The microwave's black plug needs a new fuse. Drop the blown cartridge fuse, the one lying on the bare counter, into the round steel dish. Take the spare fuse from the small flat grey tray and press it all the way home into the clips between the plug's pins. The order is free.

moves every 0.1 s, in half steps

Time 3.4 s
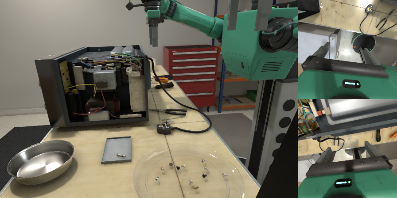C520 R504512463500600500490500600110e525470554 L554498371500600500491500600110e641466346

R502498503 L502498503500500500460
L500500503500498500460
L494504502498496501460
L484514502498492504460
L471524501496488505464
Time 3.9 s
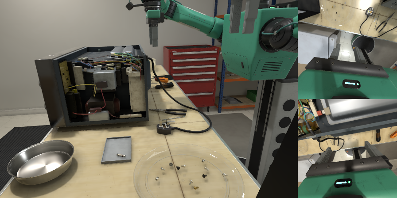C520 R504512463500600500490500600110e525470554 L551501371499600499487501599035e640465346

L457536499496482505500
L444546498496476508500
L433556499493470510500
L424562498491466511500
L419566497492464513500
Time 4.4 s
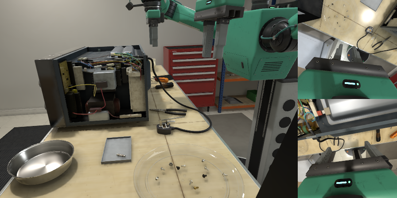C520 R504512463500600500490500600110e525470554 L536513369494600493466505594031e630458349

L418568495492464513500
L418568495492464513500
L418568495492464513500
L419568497492464513500
L419568497492464513500
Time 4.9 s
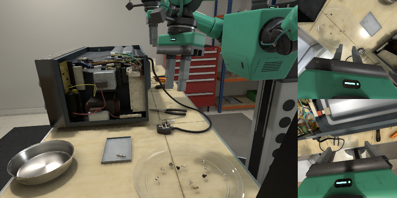C520 R504512463500600500490500600110e525470554 L512534367488597481435507575031e608452356

L418568495492462513500
L418570492492462513500e394512537
L418568492491464514500e398536526
L421566493491464514500e406556516
L427562494491466511500e412558519
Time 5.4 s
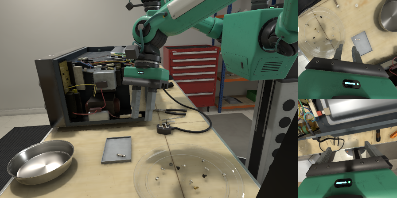C520 R504512463500600500491500600110e525470554 L490552365486594469413504550031e583457363

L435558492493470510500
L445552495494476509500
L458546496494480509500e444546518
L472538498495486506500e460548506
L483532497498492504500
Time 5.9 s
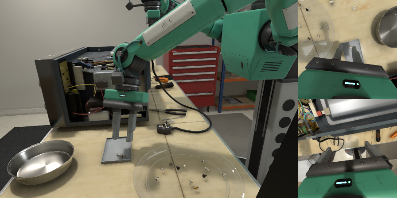C520 R504512463500600500491500600110e525470554 L478566364487592462406501533031e567468368

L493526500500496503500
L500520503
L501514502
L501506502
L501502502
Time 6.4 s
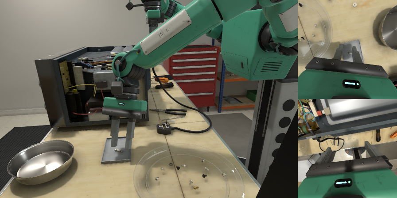C520 R504512463500600500490500600110e525470554 L477570364487591462405500532031e564471369

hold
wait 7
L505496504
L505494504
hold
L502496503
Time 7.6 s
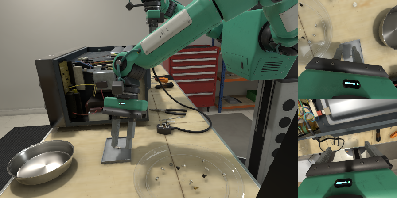C520 R504512463500600500490500600110e525470554 L478570364487591462405500532031e565471369

hold
hold
L501498504502500499500
L500498507503500498500
L497498510508500497500
L493498515512502496500
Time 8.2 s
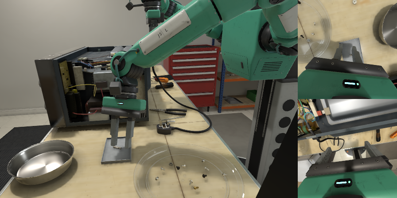C520 R504512463500600500490500600110e525470554 L477570366488593466405500533031e564472369

L492500520518502494500
L490502524521502492500
L489502525523502491500
L489500525523502491500
L490500524520502493500e481518511
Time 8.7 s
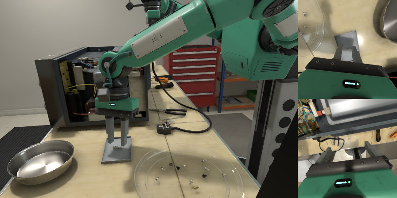C520 R504512463500600500490500600110e525470554 L473571372495599485406500534031e562478368

L492500520515502494500e480510517
L496498515510500497500e480504517
L499498508506500498500e485504513
Le490504510
L502498503
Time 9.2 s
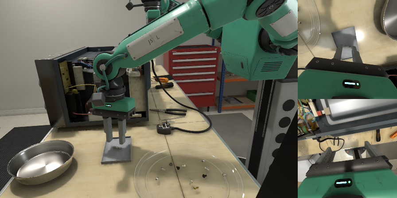C520 R504512463500600500491500600110e525470554 L472572374497600491406500535031e560478370

L502496503
hold
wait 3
R501502502 L501502502
R502514503e499518496 L501512502e494522502
R502526503e499530496 L502524503e495534504
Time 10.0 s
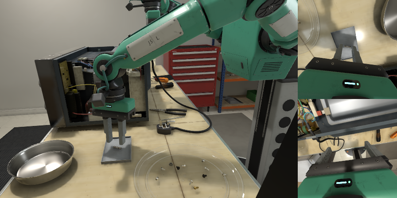C520 R504514463500600500490500600110e525471554 L472573374497600491406500535031e559479371

R502526503e499532496 L504526502e495536504
R503512500 L501512502
hold
L504496502
hold
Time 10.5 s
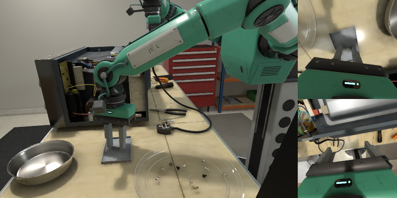C520 R504517463500600500490500600110e525475554 L472577374497600491406500535031e560482370

hold
hold
L502500503
R502498503 L502504503503498500500
L502506503e488504511
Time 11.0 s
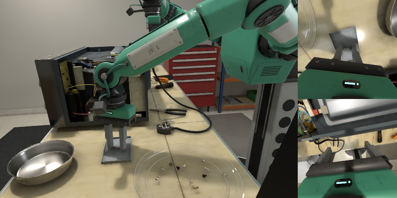C520 R504517463500600500490500600110e525475554 L472577374497600492406500535031e560483370

L502506503e488504511
L502502506e490504510
L504504502e490506507
L503506500e490504510
L503498500e495506504
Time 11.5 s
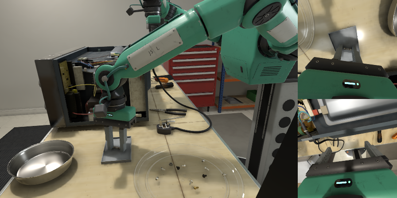C520 R504517463500600500490500600110e525475554 L472578374497600492406500534031e558482372

Le497510500
L501498502
hold
hold
hold
L502498503500500500489
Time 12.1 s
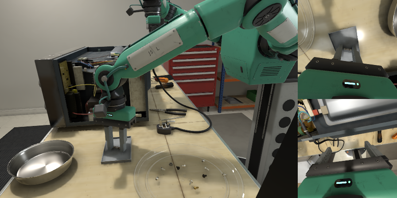C520 R504517463500600500490500600110e525475554 L472578374497600492406500534031e559482372

hold
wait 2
L503496500498500501494
L503492500
L501484502
L501472502
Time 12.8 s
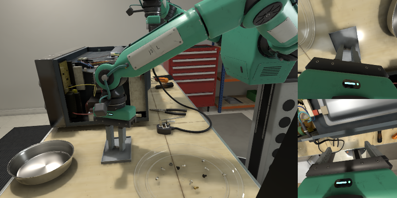C520 R504517463500600500491500600110e525475554 L472577374497600492406500534025e559482372

L502460503
L504452502
L504450502500502500500
L508454504502506499500
L517464507502512499500
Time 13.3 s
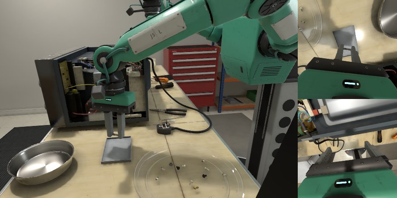C520 R504517463500600500490500600110e525475554 L473567374497600492407500536025e562477371

L531476512502520499500
L545484514500528497500
L559490517500540497500
L571494520503548498500
L581496523503554498500
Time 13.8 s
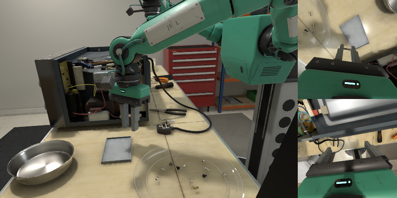C520 R504517463500600500490500600110e525475554 L485563378497600495421501561025e573472364

L588494526503560498500
L585494530502562496500
L577496536504558495500
L564496545502554496500
L550496553502550496500
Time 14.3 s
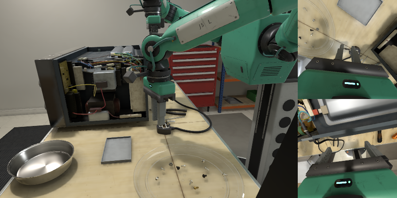C520 R504517463500600500490500600110e525475554 L505563386498600499463501593025e588473354

L534496554500542497500
L522500551500532497500
L509502547500524500500
L502506540500516500500
L499506526500508500500
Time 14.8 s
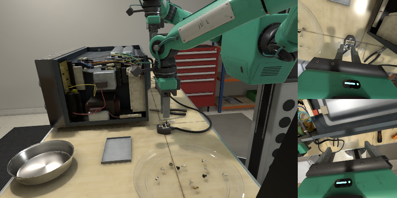C520 R504517463500600500490500600110e525475554 L510564398500600499490501599025e585471356

L499508513
L502508506
L502508503
L501506502
hold
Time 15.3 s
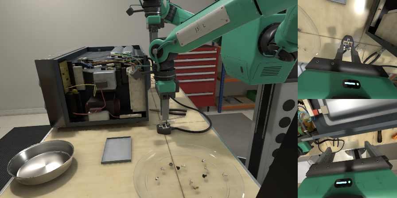C520 R504517463500600500490500600110e525475554 L509567399500600499491501600025e584472357

hold
L504498502
L504498502500502500500
hold
hold
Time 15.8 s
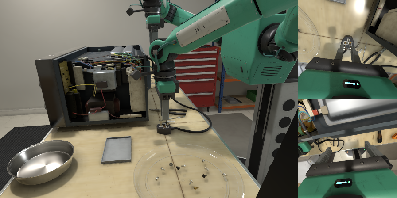C520 R504517463500600500490500600110e525475554 L510567399500600499492501600025e584472357

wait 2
L501498502
L500498503500498500500
L495500504
L495502504501496502500
L495502504
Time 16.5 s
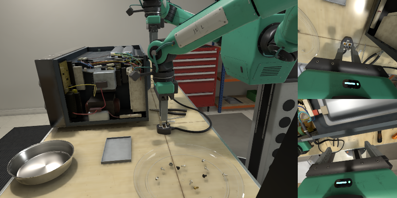C520 R504517463500600500490500600110e525475554 L508567400500600500490500599025e583472357

L500504503
L501508502
L502510503
L501510502
L501508502
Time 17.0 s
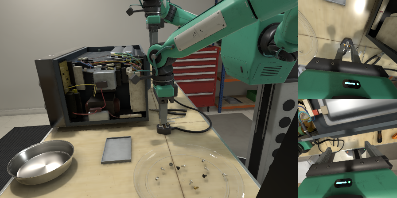C520 R504517463500600500490500600110e525475554 L508570400500600500489500599025e582473357

L501508502
L502510503
L502510503
L501510502
L501508502
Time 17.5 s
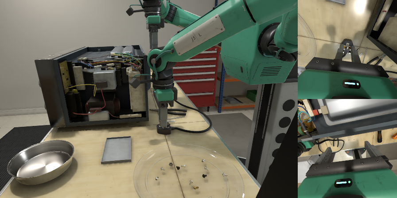C520 R504517463500600500490500600110e525475554 L508573400499600500489500599025e581474358

L504508502
L504506502
L501504502
L501504502
L501504502
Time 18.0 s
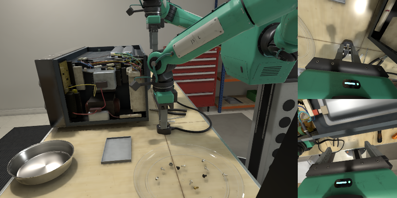C520 R504517463500600500490500600110e525475554 L508575400499600500489500599025e580475358

L501498502
hold
hold
hold
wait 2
L502496503500500500510
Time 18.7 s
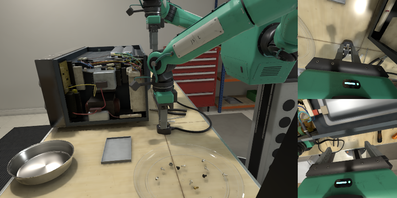C520 R504517463500600500490500600110e525475554 L508575400499600500489500599025e580475358

L502496503500500500506
L504494502
hold
L504492502
L502490503
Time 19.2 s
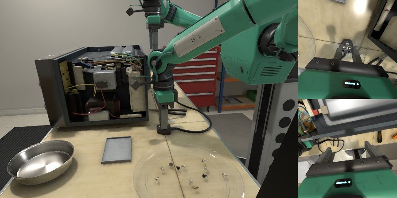C520 R504517463500600500490500600110e525475554 L508574400499600500489500599031e580474358

L502492503
hold
hold
L501498502500500500483
hold
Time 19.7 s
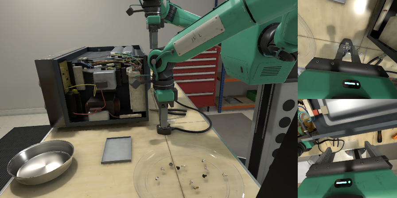C520 R504517463500600500490500600110e525475554 L508573400499600500489500599015e580474358

hold
hold
L503500500
L502504499
L502506499
L500506500
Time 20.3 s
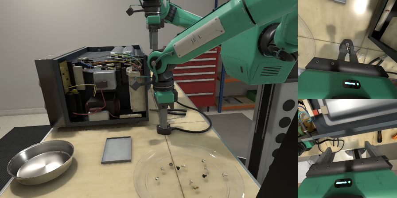C520 R504517463500600500490500600110e525475554 L508575399500600500490500599014e580474357

L501506502
L501506502
L501508502
hold
L501506502
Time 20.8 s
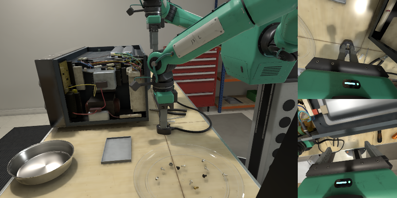C520 R504517463500600500490500600110e525475553 L508575399500600500490500599014e580475358

L501500502
L501496502
L501490502
L504488502
hold
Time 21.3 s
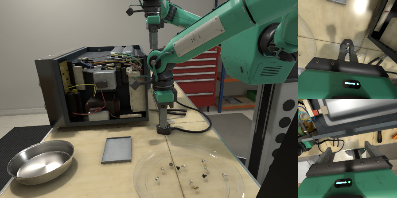C520 R504517463500600500490500600110e525475553 L508574399500600500490500599014e580474358

hold
hold
hold
hold
L502490503
L502484503
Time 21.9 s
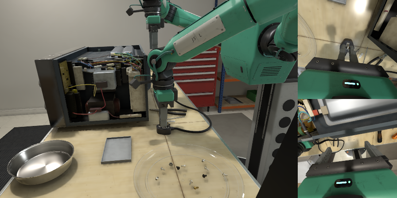C520 R504517463500600500490500600110e525475554 L508573399499600500489500599014e581474357

L501474502
L501470502
L501470502
L502476503500502500500
L504486509500508500500
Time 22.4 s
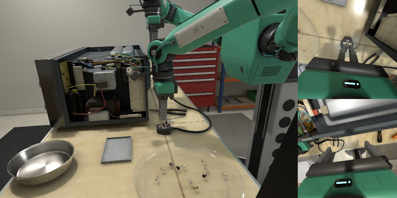C520 R504517463500600500490500600110e525475554 L508567399499600500490500600014e583472357

L504494516500516500500
L508498524500526500500
L509500530500534500500
L511502536499540498500
L512502538498542501500
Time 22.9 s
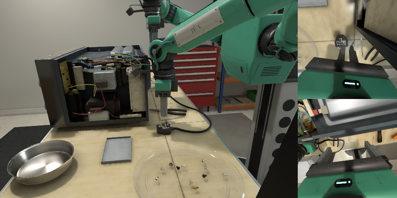C520 R504517463500600500490500600110e525475554 L510567406500600500519500598014e581472359

L510500535498538501500
L508500529500532500500
L507500520500522500500
L505498514500514500500
hold
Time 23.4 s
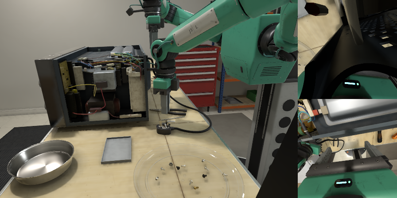C520 R504517463500600500490500600110e525475553 L511567412500600500540500592014e579471360

L504498505500502500500
hold
hold
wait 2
L502502503
L501506504
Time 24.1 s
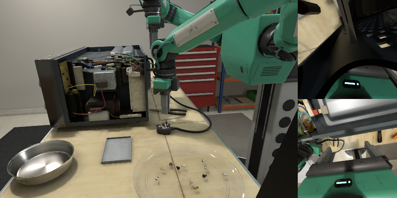C520 R504517463500600500490500600110e525475553 L511568412500600500540500592014e578471360

L501512504500502500500
L501518502
L503524500
L501528502
L502532503
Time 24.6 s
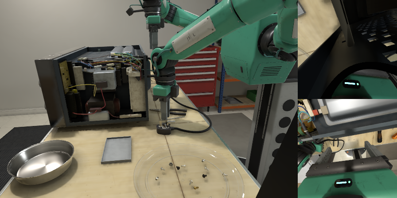C520 R504517463500600500490500600110e525475553 L511575412500600500541500591014e576473361

L502530503e487520499
L502522503
L503516500
L501508502
hold
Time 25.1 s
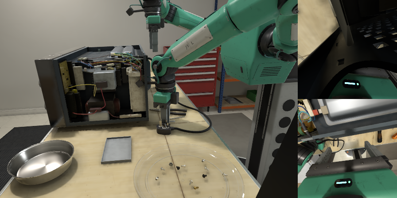C520 R504517463500600500490500600110e525475553 L511580412500600500541500591014e574477361

hold
hold
L503498500500500500487
hold
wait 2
L502492503
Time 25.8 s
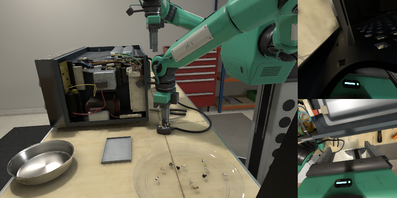C520 R504517463500600500490500600110e525475553 L511580412500600500541500591005e574477361

L502484503
L501470502
L501452502
L502438503
L504432502
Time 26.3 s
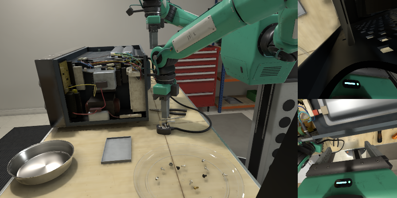C520 R504517463500600500490500600110e525475553 L511571412500600500541500591005e577473360

L502440499
L500458493500498500500
L498476480500494500500
L495490462500488500500
L487496445498484501500
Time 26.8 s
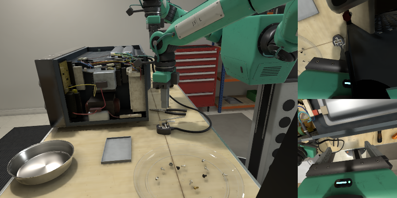C520 R504517463500600500490500600110e525475553 L510561408500600500537499593005e583471358

L481498430500478503500
L470498421500476507500
L455500417501474512500
L438498421500472517500
L423498430498472524500
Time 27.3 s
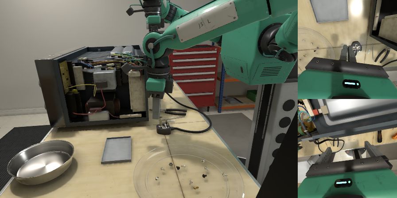C520 R504517463500600500490500600110e525475554 L500561387492600501516501599005e587474354

L408496441498474531500
L397494449497476537500e475516506
L389494452498476541500e467520509
L386494454498476541500
L387494456498478541500
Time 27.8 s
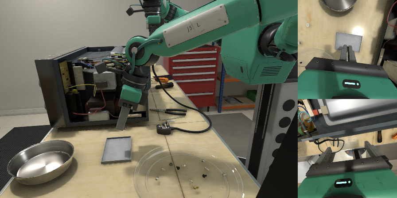C520 R504517463500600500490500600110e525475554 L473561372463593494492504600005e581478356

L390492456496478542500
L399492459496478540500
L413496464497482534500
L427506471499486526500
L443516479498490518500
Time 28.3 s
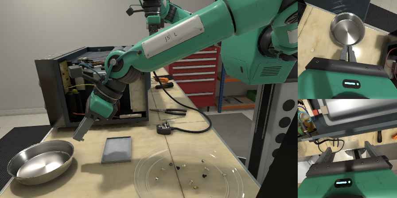C520 R504517463500600500490500600110e525475554 L450560362440578484476501597005e569482362

L457522489499494513500
L472528495e459510535
L483532500500498503500e456496544
L488528501e457494546
L494520502e465498537
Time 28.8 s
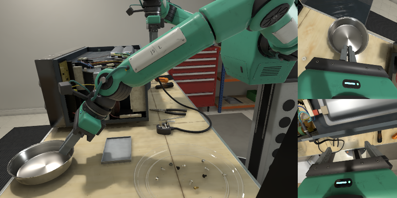C520 R504517463500600500490500600110e525475554 L440568359435573481472499596005e560483370

L497512500e474500529
L501504502e483502517
L502500503
hold
hold
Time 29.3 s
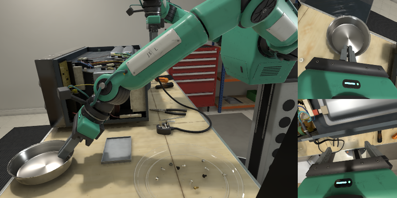C520 R504517463500600500490500600110e525475554 L439570358434573481472500596005e556482374

hold
hold
L504496502500500500540
hold
hold
hold
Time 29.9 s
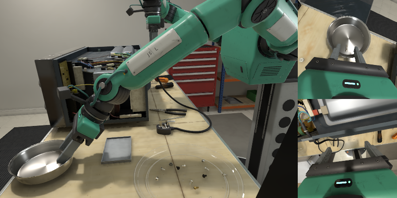C520 R504517463500600500490500600110e525475554 L439570358435573481472500596045e557482374

L502498503
L502494503
L505488504
L506476505e509504489
L509464506e516502481
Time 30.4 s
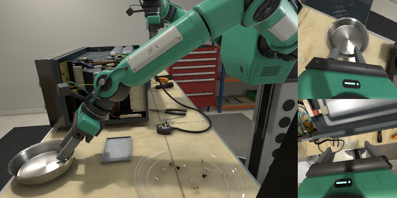C520 R504517463500600500490500600110e525475554 L440567359435573481472500596045e558481373

L514454505500500497500
L519446506503502493500
L524436510504502485500
L531432509505500476500
L534434513508500470500
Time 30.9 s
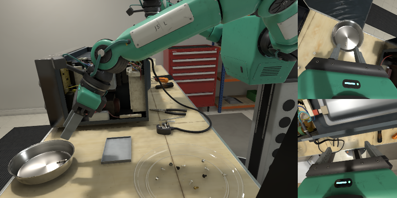C520 R504517463500600500490500600110e525475554 L445553360445582484472500596045e565476368

L535442512508502467500
L534452510509502469500
L530464508509500471500
L522474506505500479500
L515482507502502486500
